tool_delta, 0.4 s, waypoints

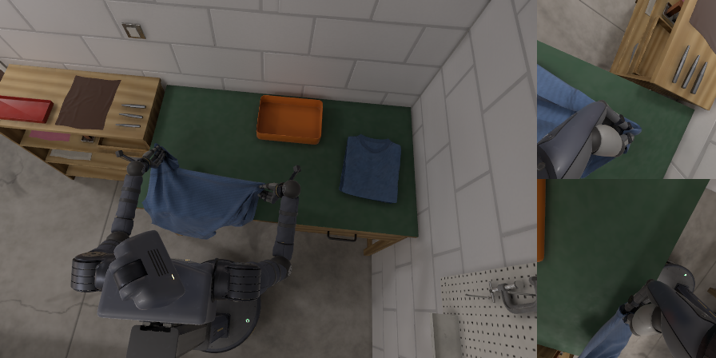R -27 1370 498, -84 37 40, 34 93 -16, 0, tips 11 49 121, 22 47 125, 3 52 128, -13 47 122, -27 49 110. L -528 1412 708, 42 24 88, 39 -92 7, 0, tips 17 -46 123, 22 -56 127, 4 -46 125, -13 -47 121, -27 -49 110. Base. Camera 2361, 0 93 36, 100 0 0

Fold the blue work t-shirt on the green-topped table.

R499500499500500500501t511534477i495476486m503483490r500500500l500500500 L500501499500500500500t505463475i495533484m502512493 B500500500
